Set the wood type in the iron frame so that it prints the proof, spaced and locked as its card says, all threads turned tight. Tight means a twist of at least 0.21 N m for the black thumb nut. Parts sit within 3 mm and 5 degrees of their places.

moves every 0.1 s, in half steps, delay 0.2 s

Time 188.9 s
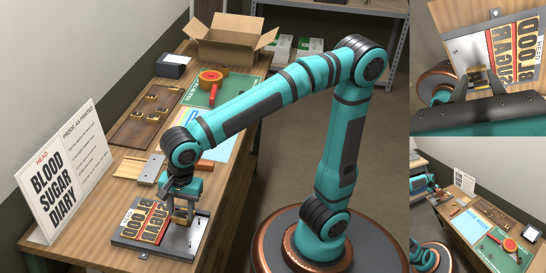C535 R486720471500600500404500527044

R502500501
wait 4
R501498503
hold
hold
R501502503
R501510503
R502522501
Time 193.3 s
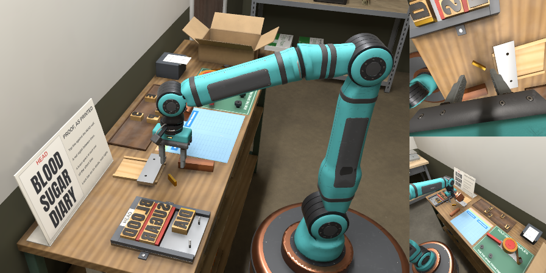C535 R476716528500600499404500527055

R477498659
R476498661503502499500
R474500660
R474502660
R475502658
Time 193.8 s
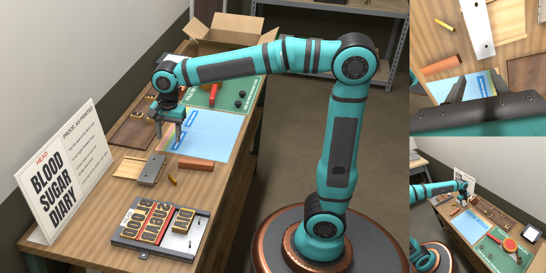C535 R471716562500600499404500527055

R475502658
R475504658
R474508660
R475512654
R478518644
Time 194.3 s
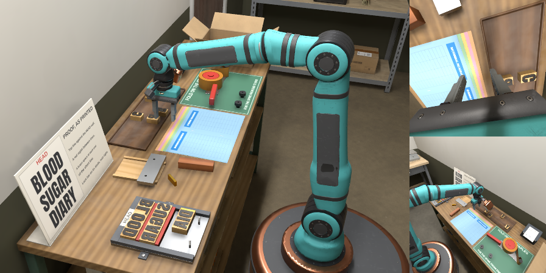C535 R465717595500600499404501528055

R483524617
R487532588
R491530552
R496522525
R500512509502502501500
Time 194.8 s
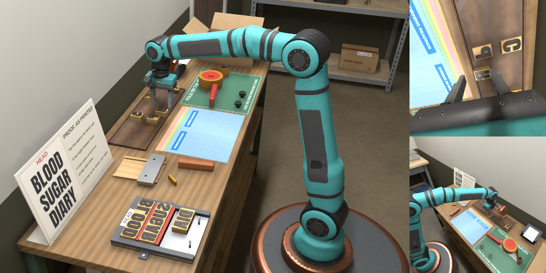C535 R460722625500600499404501528055

hold
hold
hold
hold
hold
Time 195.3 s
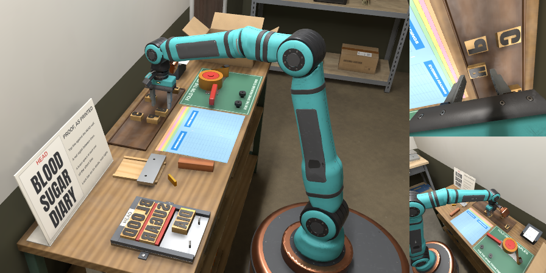C535 R459725627500600500404500529055

hold
R502496496
R503496495
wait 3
R503506499
R501514498
R501522498
R501522498
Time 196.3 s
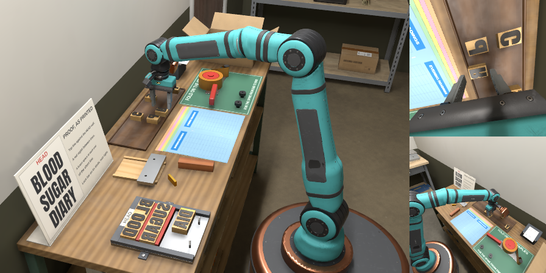C535 R459725626500600500404500529055

R503518499
R503512499
hold
R501502498500500500478
hold
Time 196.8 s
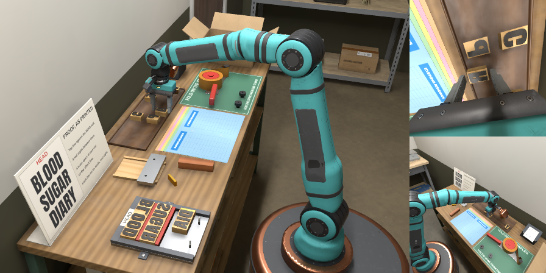C535 R459729626500600500404500529055

hold
hold
R503496499
R503488499
R503478499
R503460499
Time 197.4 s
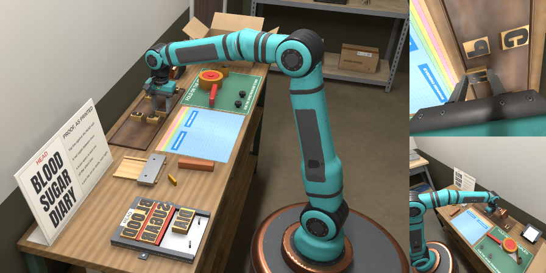C535 R459730626500600500404500529044

R503446495500496500500
R505434473500486500500
R510428442500468500500
R516438398500446500500
R520454364500426500500
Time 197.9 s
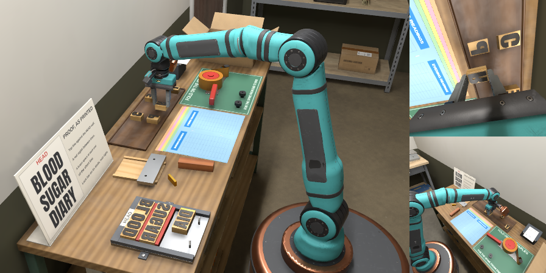C535 R459721624500600500403500524044

R524472344499414502500
R524482335499410502500
R525488333499410502500
R525490333497410501500
R525492333498408499500
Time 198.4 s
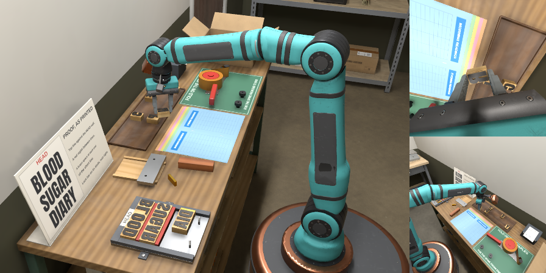C535 R464713595500600501405500469044

R525494333498408499500
R526496331497408501500
R526496331497408501500
R526498331497408501500
R525498333498408499500
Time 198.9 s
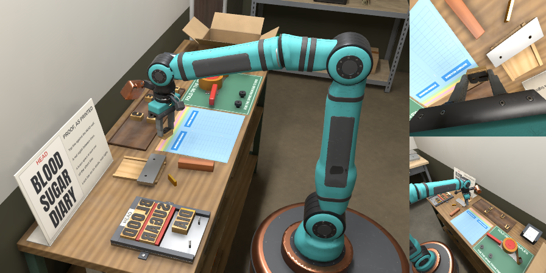C535 R469712560500600501446501416044

R525500333498410499500
R525498333498410499500
R525500333496410500500
R525500333496408500500
R525502333496408498500
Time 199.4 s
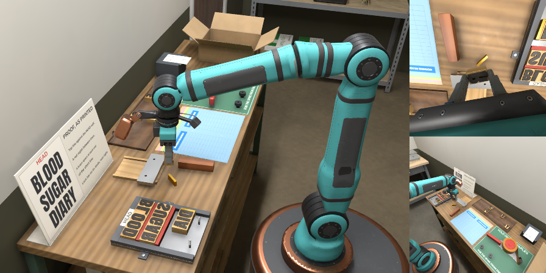C535 R475712522500600502517502401044

R525502333498408499500
R523506332498408499500
R522508334496410498500
R522516343496414498500
R522522356496422498500
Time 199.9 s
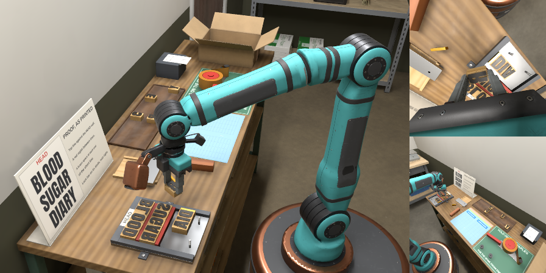C535 R480713486500600501575501434044

R517530387498438499500
R512534419498456499500
R507528456498476499500
R503518481
R502508496
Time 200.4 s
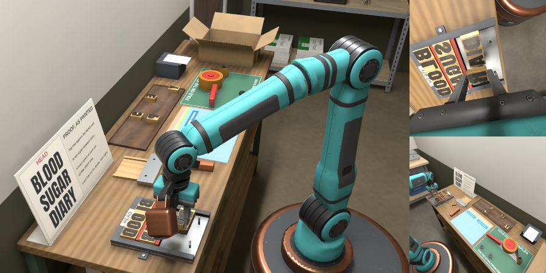C535 R484719464500600501596500472044

hold
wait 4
R501498503
R500500504
hold
hold
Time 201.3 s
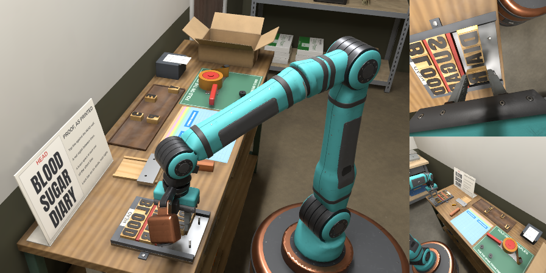C535 R484721463500600500596500473044

hold
R502502501
R504508502
R504520502
R503530504
R501534503
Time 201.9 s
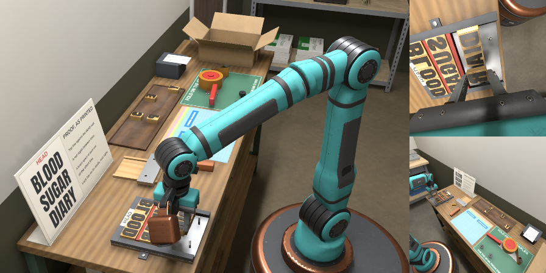C535 R484722463500600500596500473044

R501530503
R503520504
R504510506
hold
hold
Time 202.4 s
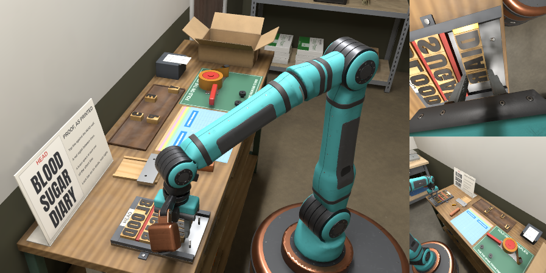C535 R484729464500600500596500473044

hold
R503500504500498500510
R503500504500498500504
hold
hold
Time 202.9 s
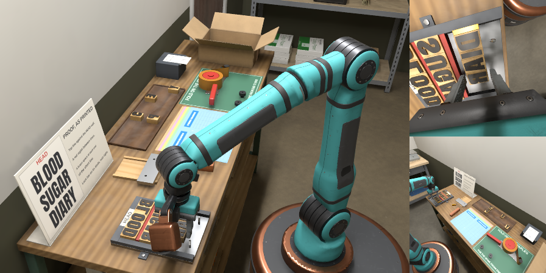C535 R484729464500600500596500474054

R502496501
R502490501
R502482501
R502468501
R501458516
R500452545
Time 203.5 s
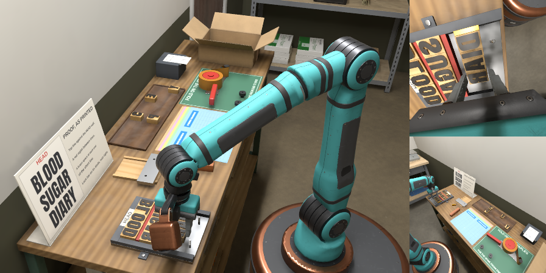C535 R484727464500600500597500474048

R496454586500502500507
R494462625
R492472651
R491482666
R490488668
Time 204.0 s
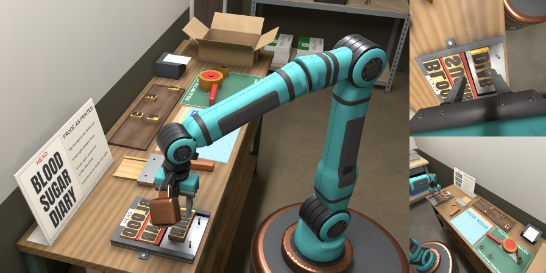C535 R483718482500600500596500473055

R491490671
R491492671
R491494671
R491496671
R489496670
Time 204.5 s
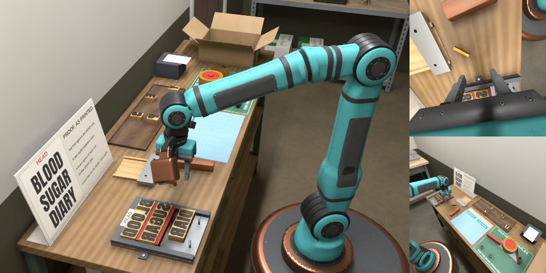C535 R480716514500600499596500473055

R491496671
R491498671
R491498671
R491498671
R489498670
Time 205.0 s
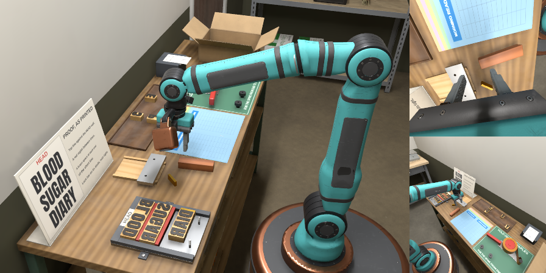C535 R478716549500600499596500473055

R489500670
R489500670
R491500671
R491500671
R491500671
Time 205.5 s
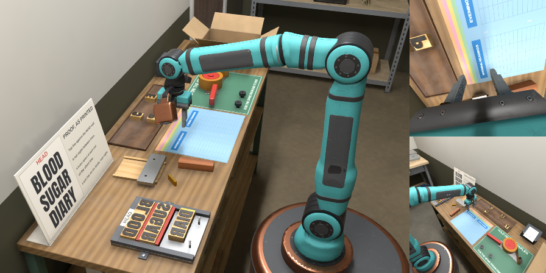C535 R475716585500600499596500473055

R490502668
R490502668
R490502668
R489502670
R491504671
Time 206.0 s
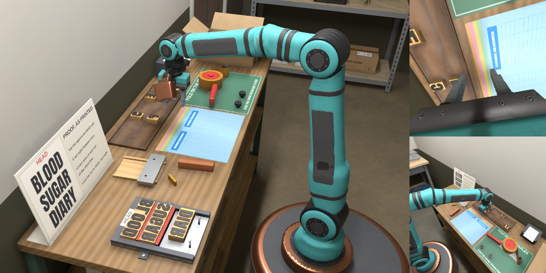C535 R472717624500600499596500473055

R490508668
R492512664502498501500
R490518655
R492524633
R494530600
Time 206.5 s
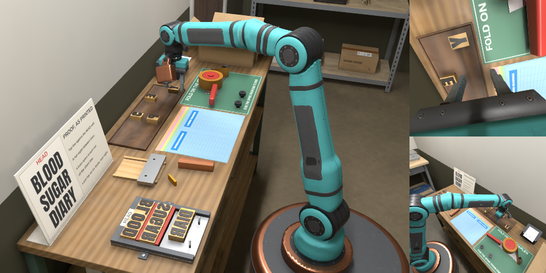C535 R470719659500600499597500474055

R497528563
R500520531
R501510512
R501504503
hold
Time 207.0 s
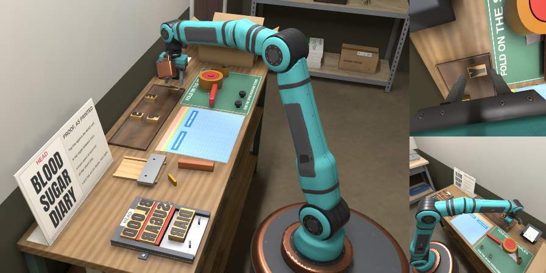C535 R469724673500600499597500474055

hold
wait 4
R503496495
hold
hold
hold
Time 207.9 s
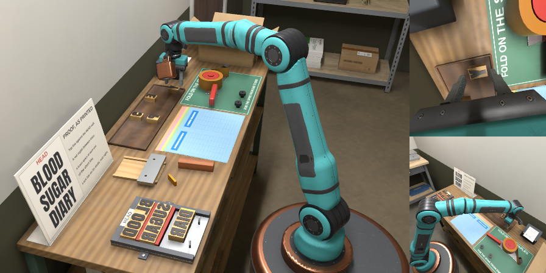C535 R469725674500600500597500474055

hold
R502506496
R502514496500502500500
R502522496
R503522499
R503518499
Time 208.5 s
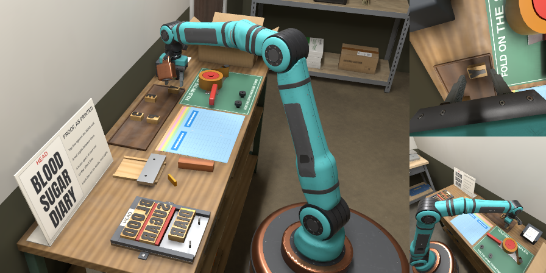C535 R469725673500600500597500474055

R503512499
hold
hold
hold
R501498498500500500478
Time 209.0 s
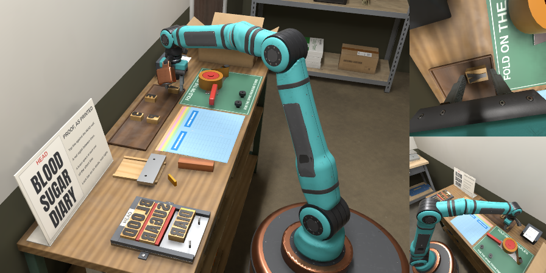C535 R469730673500600500596500473055

hold
hold
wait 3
R503488499
R503478499
R503460499
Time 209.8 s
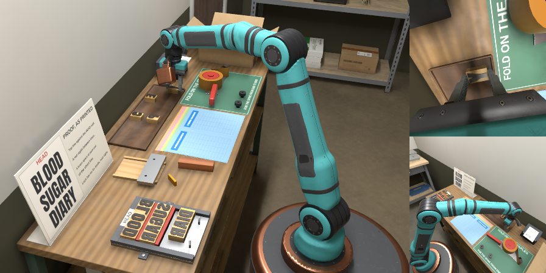C535 R469730673500600500596500473044

R504446493
R504436471
R506434440
R507440398
R509454365
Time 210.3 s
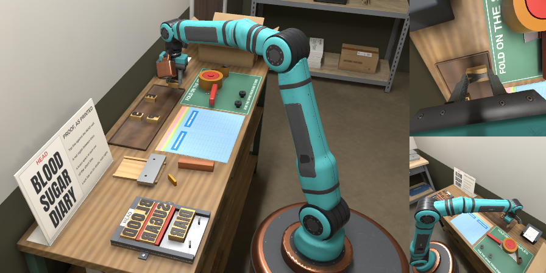C535 R469721671500600500596500473044

R508470344
R510480336
R510486336
R511490335
R511492335
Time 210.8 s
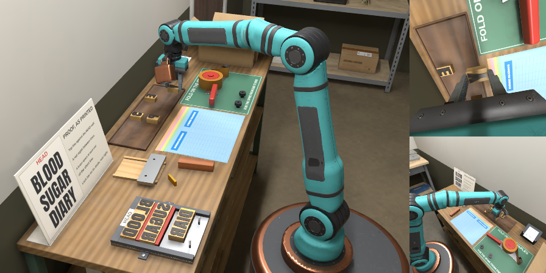C535 R470713642500600501596500473044

R511494335
R511494335
R511494335
R511494335
R511496335
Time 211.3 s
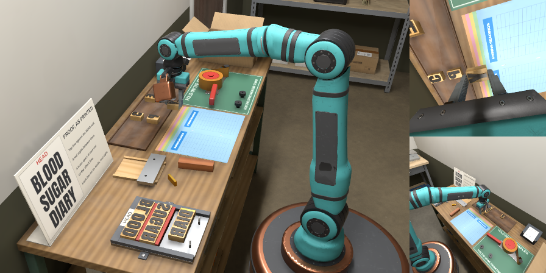C535 R473712607500600501596500473044

R511496335
R509498334
R509496334
R509496334
R511498335
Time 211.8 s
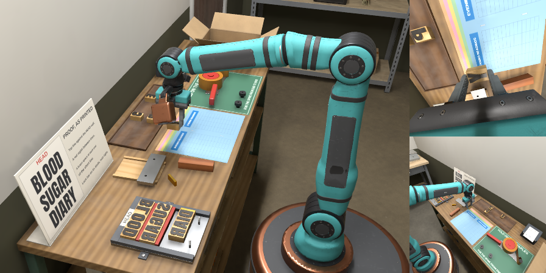C535 R475712573500600501596500473044

R511498335
R511500335
R509498334
R509500334
R509500334
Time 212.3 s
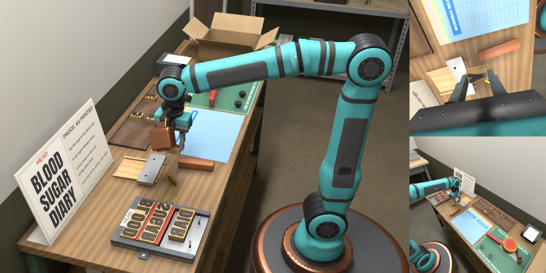C535 R477712538500600501596500473044

R509502334
R509502334
R511502335
R511504335
R511506335
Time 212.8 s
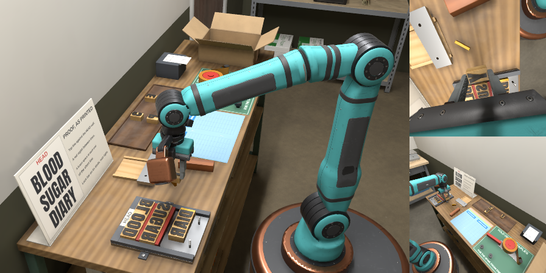C535 R479713503500600501596500473044

R508510336
R508514344
R508520358
R506526388
R504532421
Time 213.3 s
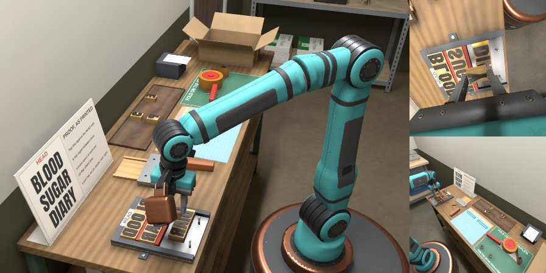C535 R481715469500600501596500473044

R502526456
R501516480
R500506496
R500502500
hold
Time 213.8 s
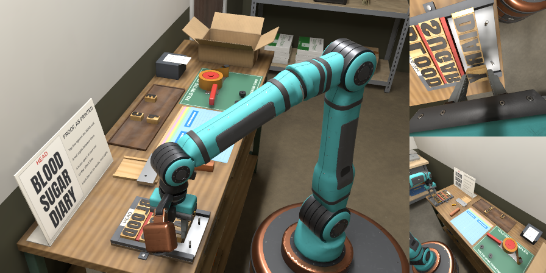C535 R482720456500600500596500473044

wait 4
R503498504
R502498505
hold
hold
hold
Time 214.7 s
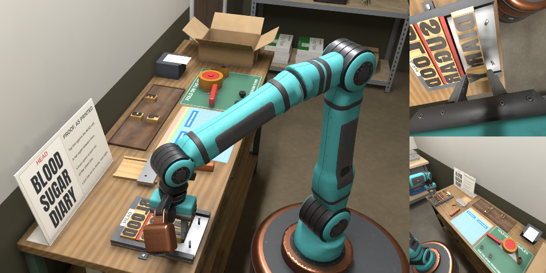C535 R482721456500600500596500473044

R502502501
R501510498
R501522498
R500530500
R501532503
R501528503
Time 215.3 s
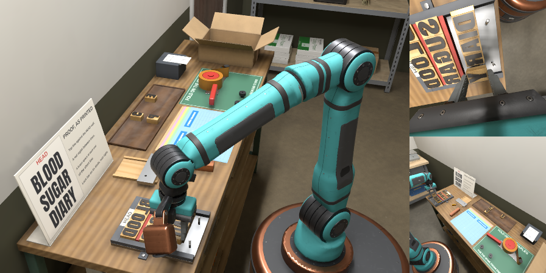C535 R482723456500600500596500473044

R504520505
R505512507
hold
R502500505
hold
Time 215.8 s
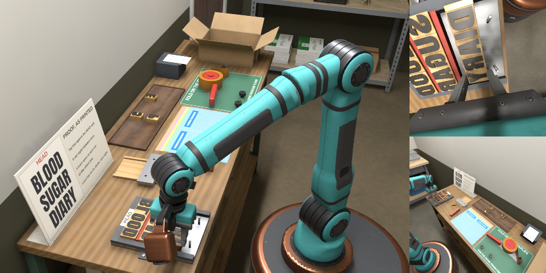C535 R482729456500600500596500473044

hold
R502500505500500500510
R502500505502500501504
hold
hold
R502494501
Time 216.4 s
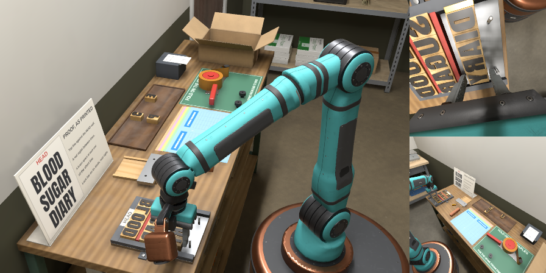C535 R482729457500600500596500473048

R502490501
R502480501
R502468501
R501456512498502499500
R500448531498508499500
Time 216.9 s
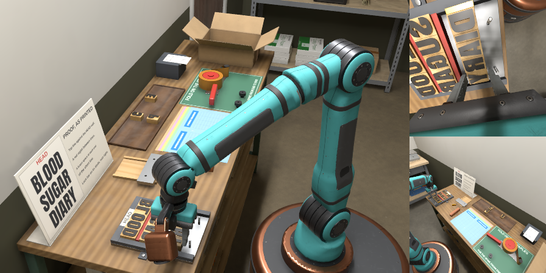C535 R482728457500600500596501473048

R496450565500520500509
R492462604500532500500
R488476633500542500500
R486488650500546500500
R486494655502546501500
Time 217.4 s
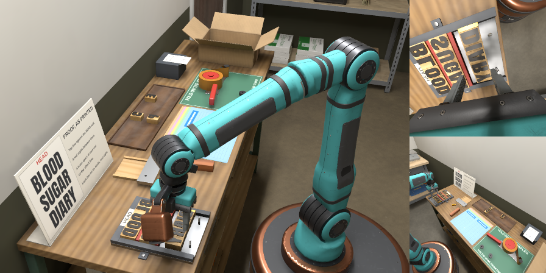C535 R481718468500600500592500462057

R488496656502546501500
R488498656503546499500
R488502656503548499500
R488510647503546499500
R488520633502542501500
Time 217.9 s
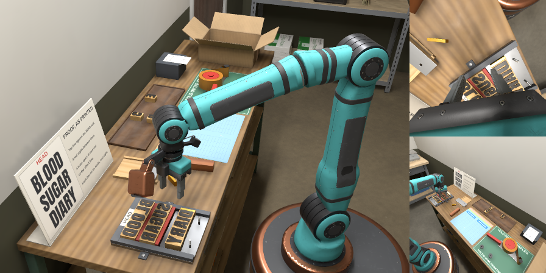C535 R478717497500600499576500435057

R492532604502532501500
R494542569502520501500
R498542535
R500530513
R503516504
